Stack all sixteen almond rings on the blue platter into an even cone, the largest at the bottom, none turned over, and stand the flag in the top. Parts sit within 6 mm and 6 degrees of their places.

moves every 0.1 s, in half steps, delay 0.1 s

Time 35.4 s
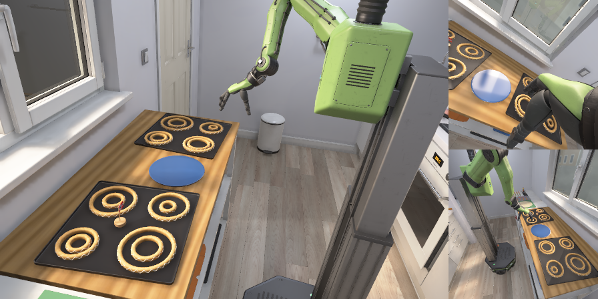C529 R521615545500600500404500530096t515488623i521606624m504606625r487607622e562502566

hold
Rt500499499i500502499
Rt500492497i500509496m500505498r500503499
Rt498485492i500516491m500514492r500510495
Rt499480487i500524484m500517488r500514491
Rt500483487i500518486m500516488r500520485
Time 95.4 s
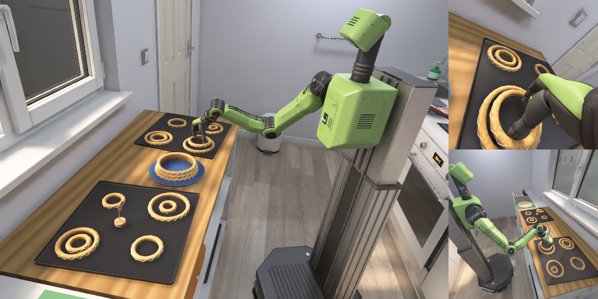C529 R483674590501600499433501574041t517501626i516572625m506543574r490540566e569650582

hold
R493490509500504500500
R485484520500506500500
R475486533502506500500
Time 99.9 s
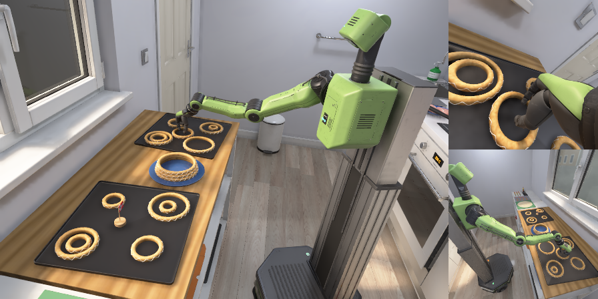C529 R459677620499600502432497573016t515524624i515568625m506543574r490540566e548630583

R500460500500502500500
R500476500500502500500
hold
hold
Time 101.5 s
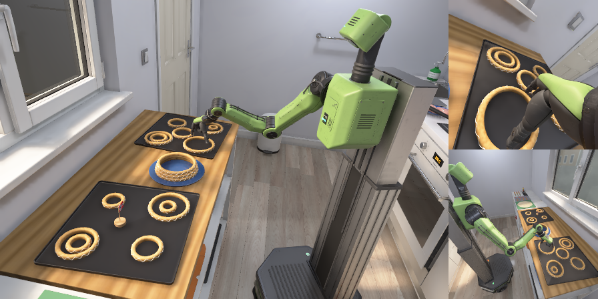C529 R484673589500600500431500573072t515487623i515605624m506543574r490540566e570650583

hold
hold
hold
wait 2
R498498500
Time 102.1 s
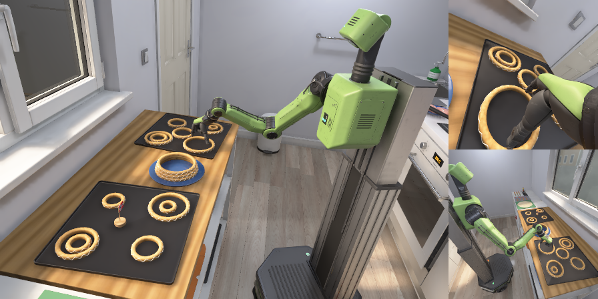C529 R484673589500600500431500573072t515488623i515605624m506543574r490540566e570651582

hold
R500500498
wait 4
Rt500509501
hold
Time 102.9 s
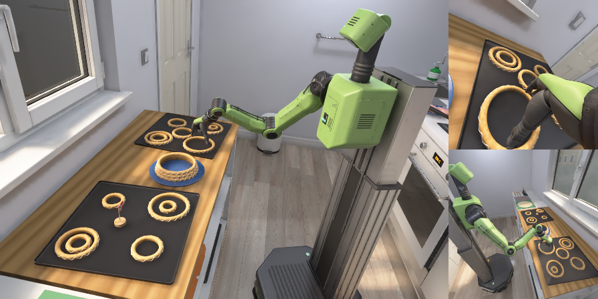C529 R484673589500600500431500573072t515488623i515605624m506543574r490540566e570651582

hold
Rt499498500
Rt499494500
hold
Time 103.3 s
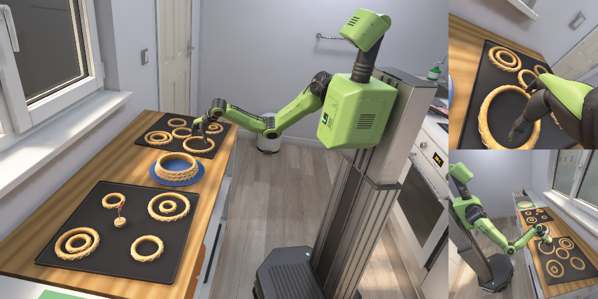C529 R484673589500600500431500573064t515495624i515605624m506543574r490540566e570651582

Rt500502500
Rt501505500
hold
hold
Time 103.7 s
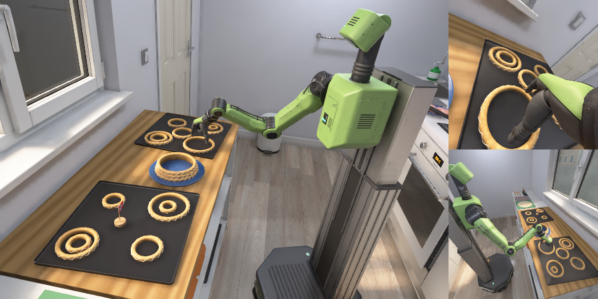C529 R484673589500600500431500573065t515494624i515605624m506543574r490540566e570651582

hold
hold
R500510500500498500500
R500520498500496500500
R500524498
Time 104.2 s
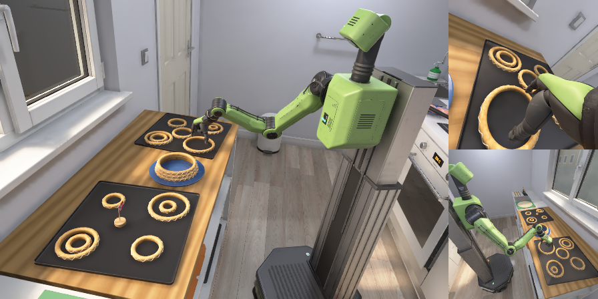C529 R484674589500600500431500572063t515496624i515605624m506543574r490540566e571651582

R500522498500496500500
R500522498500496500500
R500522498
R500514498500498500500
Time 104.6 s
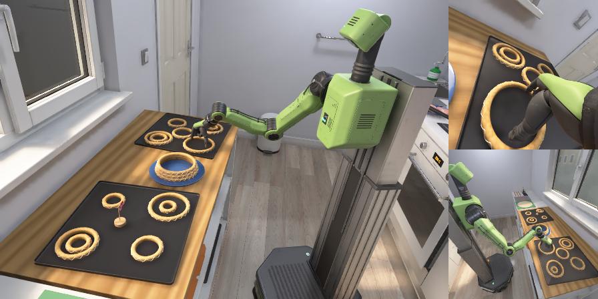C529 R484679588500600500429500570063t515496624i515605624m506543574r490540566e572652581

hold
hold
hold
Rt501499501
Rt502493499
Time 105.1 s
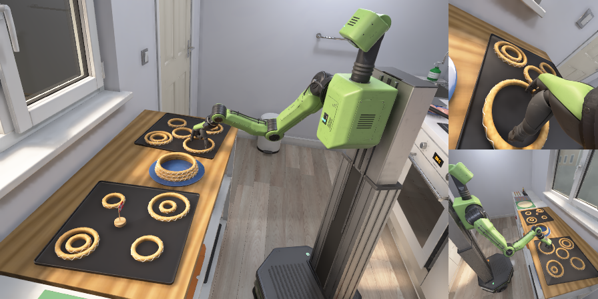C529 R484681588500600500428500570063t515496624i515605624m506543574r490540566e573653581

Rt502490498
Rt501487496
hold
Rt501490497
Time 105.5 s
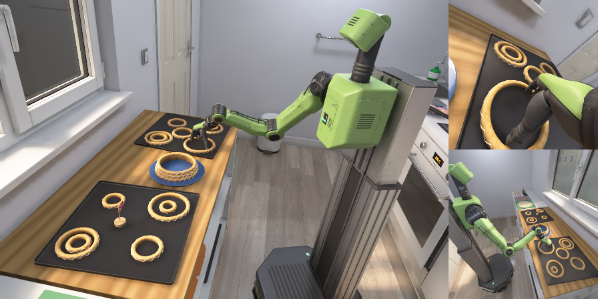C529 R484681588500600500428500570070t517488623i515603624m506543574r490540566e573653581

Rt501490496
Rt501489496
Rt500486494
Rt500485493
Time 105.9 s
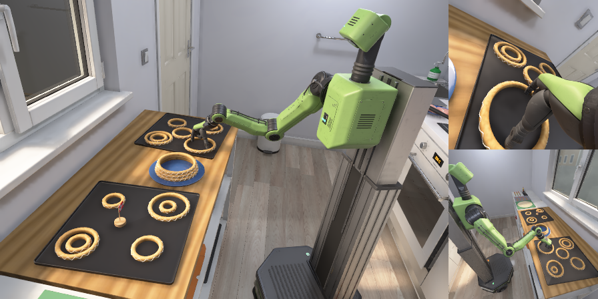C529 R484681589500600500428500570071t517486623i515600625m506543574r490540566e573653581

Rt500488494
hold
hold
R498500498
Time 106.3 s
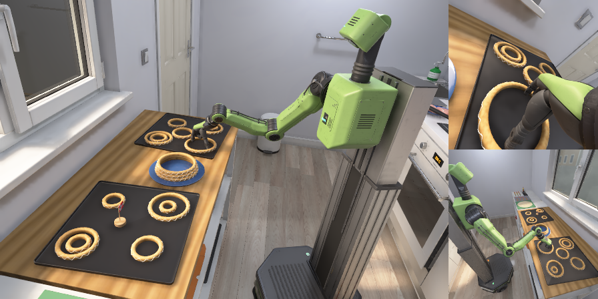C529 R484680589500600500428500570072t517484621i515598626m506543574r490540566e573653581

hold
R498498498
R498496498
R498494498
R500490498500502500500
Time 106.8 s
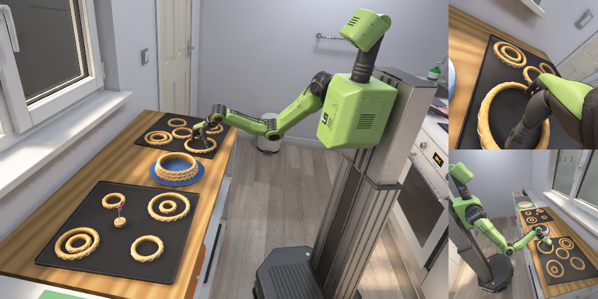C529 R484680588500600500428500570072t517483621i515597626m506543574r490540566e573652581

R500482500500504500500
R500474500500504500500
R500472500500504500500
R500474500
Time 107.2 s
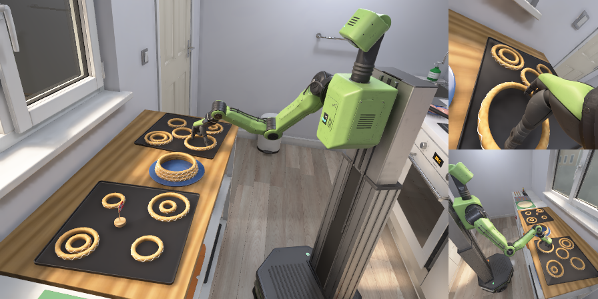C529 R484676588500600500430500571072t517483621i515597626m506543574r490540566e571652581

R500484500
hold
hold
R497488492500498500500
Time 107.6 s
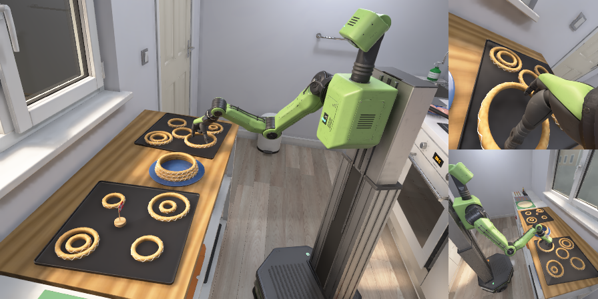C529 R484673588500600500431500572072t517483621i515597626m506543574r490540566e570651582

R494474483500494500500
R490464472500490500500
R485460464500484500500
R479460449500476502500
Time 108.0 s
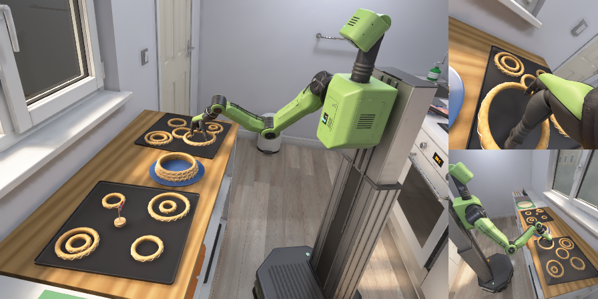C529 R482667584500600500427500568072t517483621i515597626m506543574r490540566e568650580

R474466438500472502500
R473476432500468502500
R472484427500466502500
R472490424500466502500
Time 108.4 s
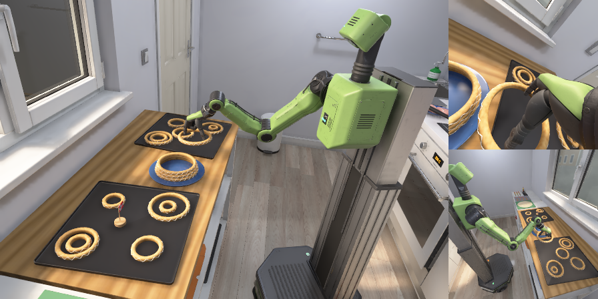C529 R476661571499600500413499550072t517483621i515597626m506543574r490540566e562650572

R470496421500466502500
R469498419500466502500
R469500417499468504500
R469500415499468504500
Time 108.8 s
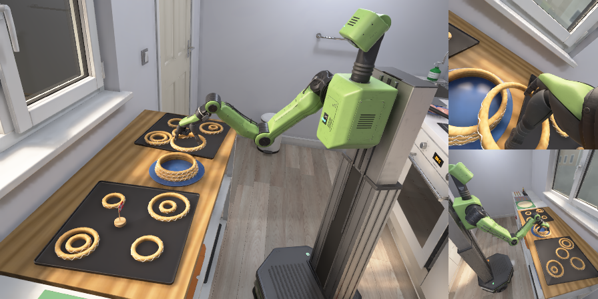C529 R470660554498600500403498526072t517483621i515597626m506543574r490540566e558650560

R471500415500470502500
R472498424500474502500
R477498434500478502500
R483498447500484502500
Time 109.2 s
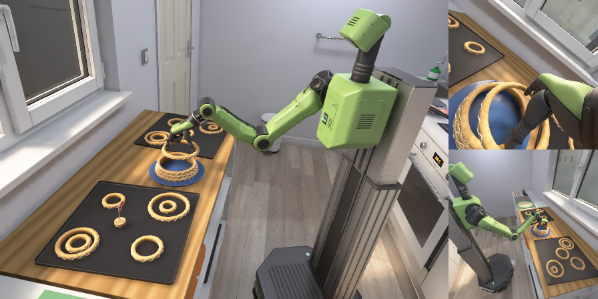C529 R463660537496600500400496505072t517483621i515597626m506543574r490540566e553648548

R487498460500488502500
R493500479500494502500
R497500494
hold
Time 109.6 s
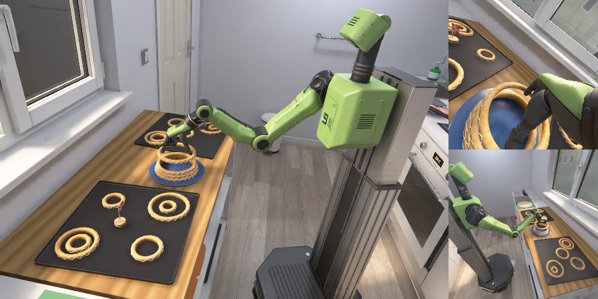C529 R461660530495600499400495497072t517483621i515597626m506543574r490540566e551646543

hold
R502514498
R502528498
R502534498500500500500
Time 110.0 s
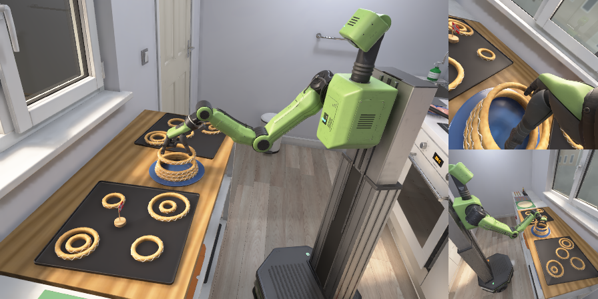C529 R461662530495600499400495497072t517483621i515597626m506543574r490540566e552647543

R502532498
R502528500
R500522500
R500510500
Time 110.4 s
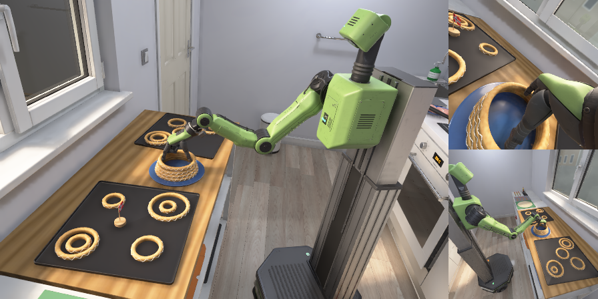C529 R461669530495600499400495497072t517483621i515597626m506543574r490540566e555649543

hold
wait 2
Rt498515503i500497499
Rt498518503
hold
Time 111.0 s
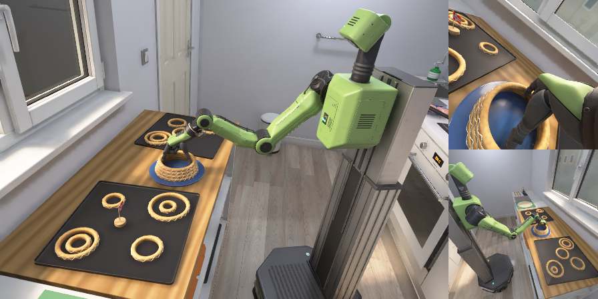C529 R461670530495600499400495497072t517483621i515597626m506543574r490540566e555650543

Rt500506503i500495501r500500499
Rt500497499i500499500r499500500
Rt500497498
hold
